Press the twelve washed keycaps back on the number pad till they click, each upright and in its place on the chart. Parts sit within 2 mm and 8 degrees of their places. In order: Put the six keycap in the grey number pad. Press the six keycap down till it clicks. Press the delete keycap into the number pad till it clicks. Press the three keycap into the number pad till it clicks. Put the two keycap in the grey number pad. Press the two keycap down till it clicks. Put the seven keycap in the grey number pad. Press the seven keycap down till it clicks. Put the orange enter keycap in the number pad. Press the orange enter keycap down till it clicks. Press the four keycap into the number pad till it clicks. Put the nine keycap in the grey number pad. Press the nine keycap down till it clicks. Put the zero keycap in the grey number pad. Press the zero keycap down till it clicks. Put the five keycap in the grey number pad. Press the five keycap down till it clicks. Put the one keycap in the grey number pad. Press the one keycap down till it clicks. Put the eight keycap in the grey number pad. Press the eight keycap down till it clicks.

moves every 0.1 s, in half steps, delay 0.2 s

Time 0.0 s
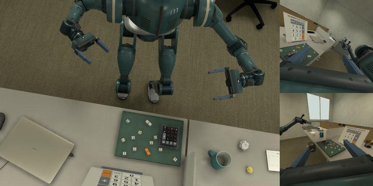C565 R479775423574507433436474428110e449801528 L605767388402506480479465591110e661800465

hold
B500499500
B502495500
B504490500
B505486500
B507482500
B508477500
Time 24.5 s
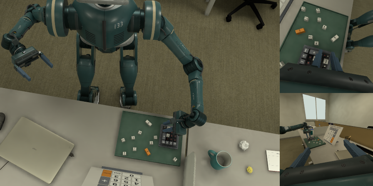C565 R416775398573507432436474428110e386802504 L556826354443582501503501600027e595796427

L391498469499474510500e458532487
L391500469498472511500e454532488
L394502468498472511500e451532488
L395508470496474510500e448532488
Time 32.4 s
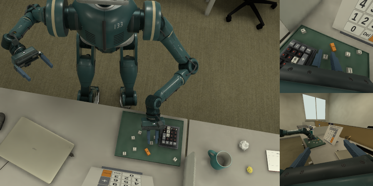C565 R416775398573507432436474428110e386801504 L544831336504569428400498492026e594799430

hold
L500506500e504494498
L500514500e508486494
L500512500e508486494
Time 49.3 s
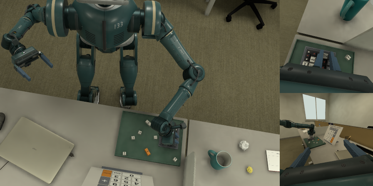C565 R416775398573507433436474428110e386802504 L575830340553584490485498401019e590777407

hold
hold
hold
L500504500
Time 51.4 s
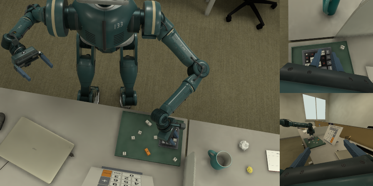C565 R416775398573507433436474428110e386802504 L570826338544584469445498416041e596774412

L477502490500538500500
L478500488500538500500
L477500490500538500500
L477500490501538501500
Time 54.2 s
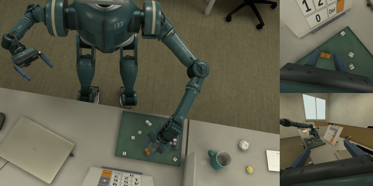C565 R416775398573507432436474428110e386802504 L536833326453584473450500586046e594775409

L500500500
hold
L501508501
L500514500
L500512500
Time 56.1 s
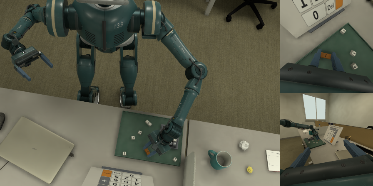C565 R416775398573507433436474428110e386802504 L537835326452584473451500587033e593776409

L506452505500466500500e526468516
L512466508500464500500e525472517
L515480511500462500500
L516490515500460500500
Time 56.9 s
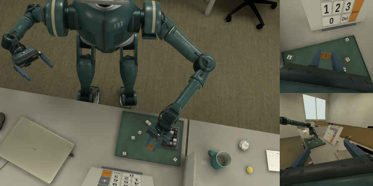C565 R416775398573507433436474428110e386801504 L541824330471584453415500553033e602768416

L516500518500460500500
L518500516500460500500
L518502516500460500500
L515502516500462500500
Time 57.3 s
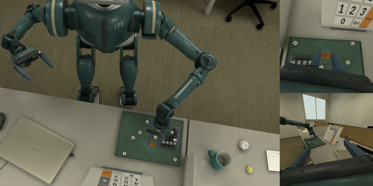C565 R416775398573507433436474428110e386801504 L545825333485584448403499525033e603769418

L516500518500462500500
L515500519500462500500
L515500519500460500500
L515500516500460500500
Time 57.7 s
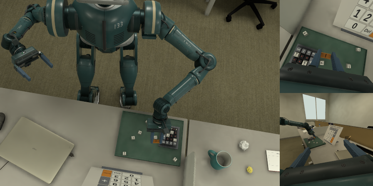C565 R416775398573507433436474428110e386801504 L548825337501584446400498496032e603770418

L516500518500462500500
L515502519500462500500
L515500519501462499500e489504488
L516500518501462499500e489498485
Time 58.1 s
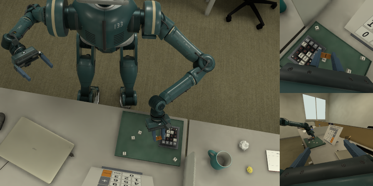C565 R416775398573507433436474428110e386801504 L552825341516584448406498467032e601772417

L516500518500460500500e489504488
L515500519500460500500
L515500519500462500500
L517500520500462500500
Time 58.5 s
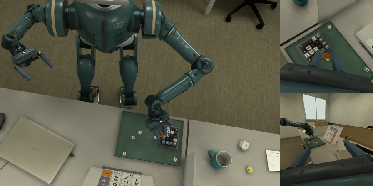C565 R416775398573507432436474428110e386802504 L555825345530584456420498440032e599773414

L515500519500462500500
L515500519500462500500
L514500521501462499500
L512502519500462500500e489496488
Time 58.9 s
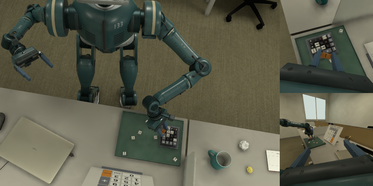C565 R416775398573507433436474428110e386802504 L559825349541585467441497420032e597775413

L514506518500460500500e491490486
L511508515500462500500e491486483
L506512511500464500500e489488482
L505510507500470500500e489490485
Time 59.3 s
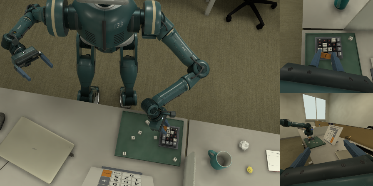C565 R416775398573507433436474428110e386801504 L562826353549585481467498406032e595774410

L504506504500482500500e494494492
L501502501
hold
hold
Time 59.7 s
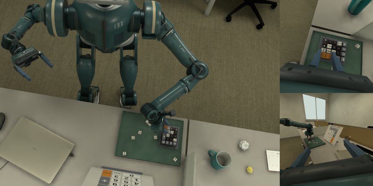C565 R416775398573507433436474428110e386802504 L563828354552585490485498401032e593772408

L499508499
L499514499
L499512501
L501508501
hold
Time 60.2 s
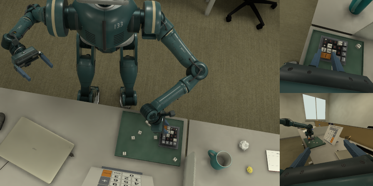C565 R416775398573507433436474428110e386802504 L563830354552585490485498401032e593773408

hold
L500500500
hold
L500500500500500500510
L500500500500500500506
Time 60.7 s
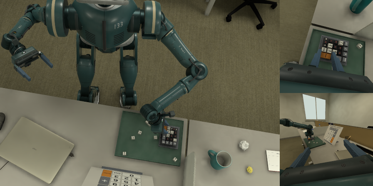C565 R416775398573507433436474428110e386802504 L563830354552585490485498401032e593773408

hold
hold
hold
hold
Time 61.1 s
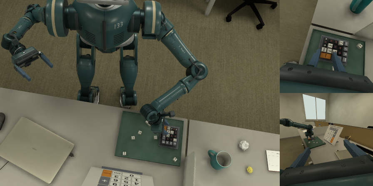C565 R416775398573507433436474428110e386802504 L563830354552585490485498401038e593773408

L500496500
L500494500500500500461
L500494500
hold
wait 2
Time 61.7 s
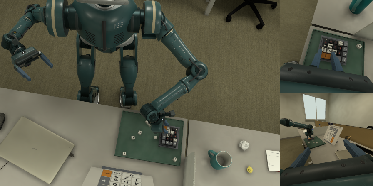C565 R416775398573507433436474428110e386802504 L563829354552585490485498401021e593773408

hold
L500502500
L500506500
L500512500
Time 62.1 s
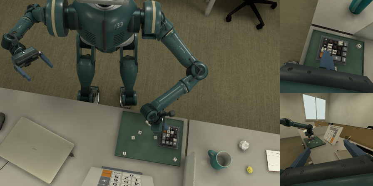C565 R416775398573507433436474428110e386802504 L563829354552585490485498401000e593773408

L500514500
L500516500
L500516500
hold
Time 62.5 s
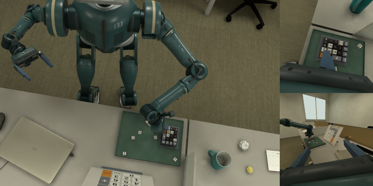C565 R415775398573507433436474428110e386801504 L563831354552585490485497401000e593774408

hold
L500504500
L500492500501502501500
L493484499
L483480498499504499527
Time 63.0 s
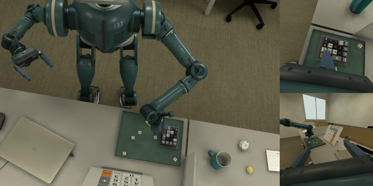C565 R416775398573507432436474428110e386802504 L563830354552585490484498401000e593773408

L459484495498508496500e476482473
L436488490500510494500e460468455
L414494487498512493500e438468444
L403504488498514493500e422480443
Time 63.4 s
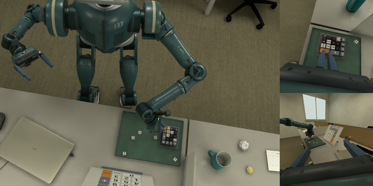C565 R416775398573507433436474428110e386802504 L554827353554583487479498402018e588769402

L410516489498514493500e423498454
L427526491498512493500
L449528494497508494500
L466524496498506496500
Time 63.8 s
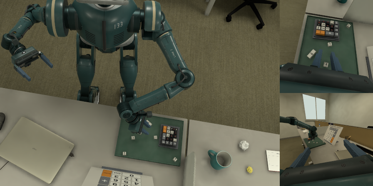C565 R416775398573507432436474428110e386802504 L535830351557580480469498405027e572768392

L486514498
hold
L500500500
hold
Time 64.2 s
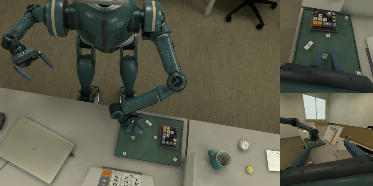C565 R416775398573507433436474428110e386802504 L531833351558579478467498406027e567771391

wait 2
L501508501
L501516501
L501514501
L500508500
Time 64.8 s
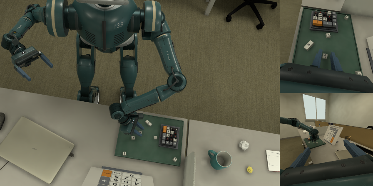C565 R416775398573507433436474428110e386802504 L531835351558579478467498406027e567771391

hold
hold
L499500499501500501483
hold
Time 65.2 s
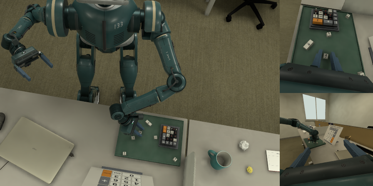C565 R416775398573507433436474428110e386802504 L531836351558579478467498406027e567772391

hold
hold
hold
hold
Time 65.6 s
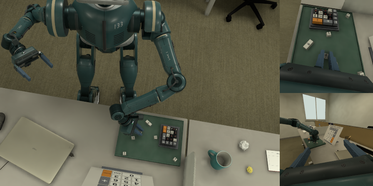C565 R416775398573507433436474428110e386802504 L531836351557579479467498406014e567772391

L500500500500500500495
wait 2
L503474500500512500500
L507452498500524500500
L520452496500532500500
L532466494500536500500
L542480492500538500500
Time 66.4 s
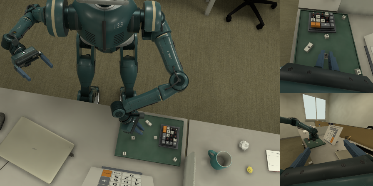C565 R416775398573507433436474428110e386802504 L532829351554579471456498410014e573767392

L548490492500538500500
L551496492500538500500
L551500492500538500500
L552500490500538500500e563476552
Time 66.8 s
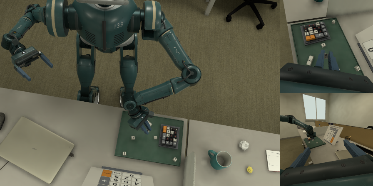C565 R416775398573507433436474428110e386802504 L541825349544579457432498427014e588761400

L551500492500538500500
L549500493500538500500
L549500493500538500500
L551500492500538500500
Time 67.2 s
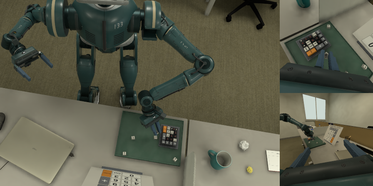C565 R416775398573507433436474428110e386802504 L552825347530578445413498450014e601757413

L551500492500538500500
L551500492500538500500
L548502495500538500500
L542506495499538501500
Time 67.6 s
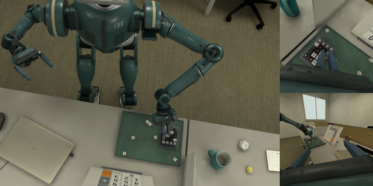C565 R416775398573507433436474428110e386802504 L563825345513578439403499477014e611755427

L535510494500538500500e516490539
L525512496500534500500e510488522
L513510498500528500500
L506506500500516500500
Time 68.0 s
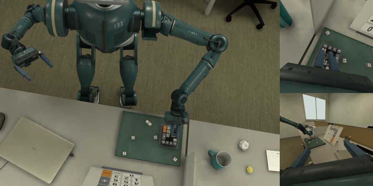C565 R416775398573507433436474428110e387801504 L572826344496578437400499506014e614753436

L503502500500506500500
hold
hold
L500508500
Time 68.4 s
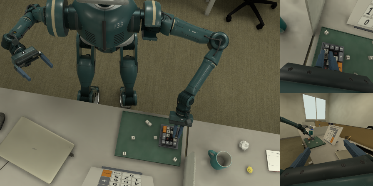C565 R416775398573507433436474428110e386801504 L573827344489578438401499516014e615753437

L500516500
L499516499
L499510499
L500510500
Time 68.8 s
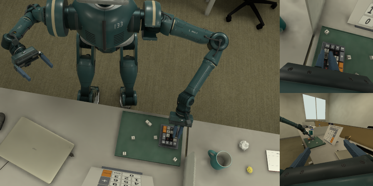C565 R416775398573507433436474428110e386801504 L573830343489578438401499516014e614754436

L501512501
L501514501
L501516501
hold
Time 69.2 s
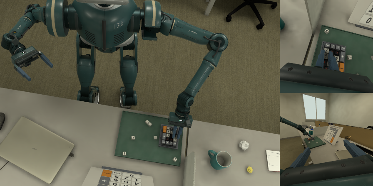C565 R415775398573507433436474428110e386801504 L573830343489577437401499516014e614754436

hold
L501506501
L500500500503500500510
L500498500501500499505
hold
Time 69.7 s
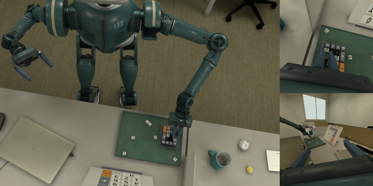C565 R416775398573507432436474428110e386802504 L573831344489577438401499516014e614754436

hold
L500498500500498500500
L500488500500490500500
L500478500499480501508
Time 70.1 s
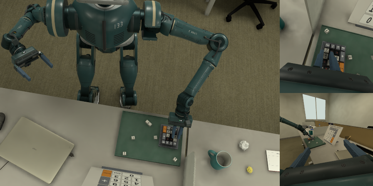C565 R416775398573507432436474428110e386801504 L573830344489578438401499516019e614754436

L494478500499470501500
L490486499499464499500
L486492498499462499500
L482496500497462500500
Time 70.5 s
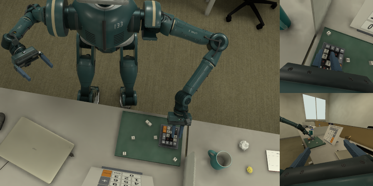C565 R416775398573507433436474428110e386801504 L572826344500577436400498498027e614755434

L480498501497462500500
L482500500499462499500e476504452
L483500501497462497500e470502446
L483500501497462497500e469506448
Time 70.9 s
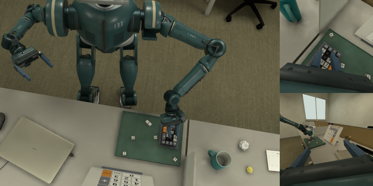C565 R416775398573507433436474428110e386801504 L568826344518576438405498470027e609756425

L480500501499462499500
L480498501499460499500
L480500501499460499500
L480500501499462499500
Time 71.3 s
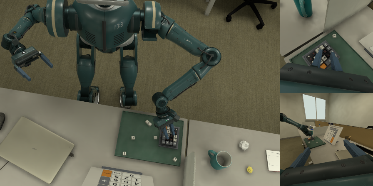C565 R416775398573507433436474428110e386802503 L564826344536575445418498443027e602758414

L482500502499462499500
L482500502497462497500
L479502502500462497500
L479500502500462497500
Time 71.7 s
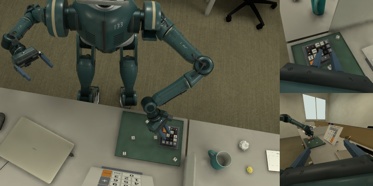C565 R416775398573507433436474428110e386802503 L561826344552574457438498422027e593762404

L480500501499462499500
L480500501499462499500
L479502502500462497500e450506471
L479508502500464497500e450494471
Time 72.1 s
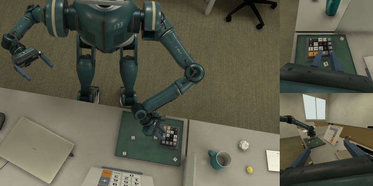C565 R416775398573507432436474428110e386802503 L556826345563573474463498407027e583765397

L482518502500464497500e448506474
L486526501500462497500e454518482
L490528502499468499500e458526487
L494524503499476499500e471522493
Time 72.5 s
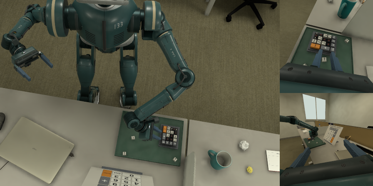C565 R416775398573507432436474428110e386802504 L552829345569572493491499400027e571767391

L497514500500488500500
hold
L500500500500500500500
hold
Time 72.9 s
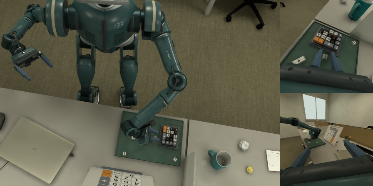C565 R416775398573507433436474428110e386801504 L551833345570572504507499400027e567770390

L500502500
L500508500
L501512501
L501512501
L500508500
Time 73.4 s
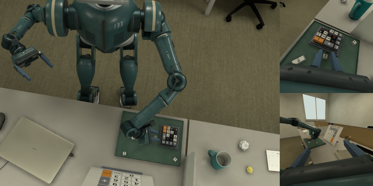C565 R416775398573507433436474428110e386801504 L551834346570572504507499400027e567770391

hold
hold
L500500500500500500483
hold
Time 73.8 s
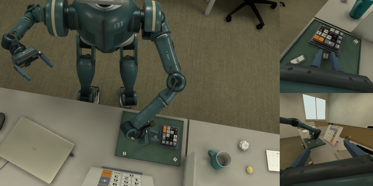C565 R416775398573507433436474428110e386801504 L551836346570572504507499400027e567771391

hold
hold
hold
L500500500500500500496
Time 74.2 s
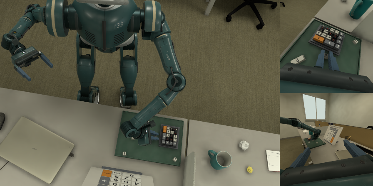C565 R416775398573507433436474428110e386801504 L551836346570572504507499400013e567771391

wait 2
L500476500500510500500
L501452499500520500500e528458501
L506452497500528500500e533446503
L507466495500534500500
L510480495500538500500
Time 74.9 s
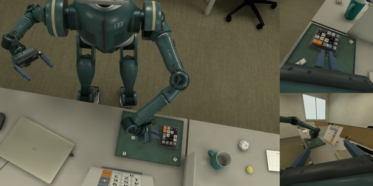C565 R416775398573507433436474428110e386802503 L551828345570572494493498400013e571764391

L513490495500538500500
L513494495500538500500
L513498495501538499500
L511500494500538500500
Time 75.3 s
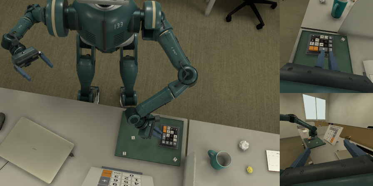C565 R416775398573507433436474428110e386802503 L554825344565571474464498407013e580759394

L510500495500538500500
L511500497500538500500
L513500495500538500500
L511500494500538500500e535484529
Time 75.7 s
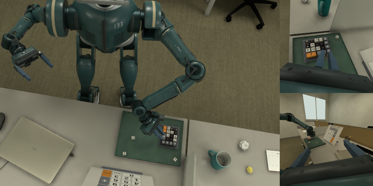C565 R416775398573507433436474428110e386802503 L556825343555571456439498421013e588756400

L511502497500538500500e538480532
L511502497500538500500e542492540
L511500497500538500500e545502546
L510498495500538500500
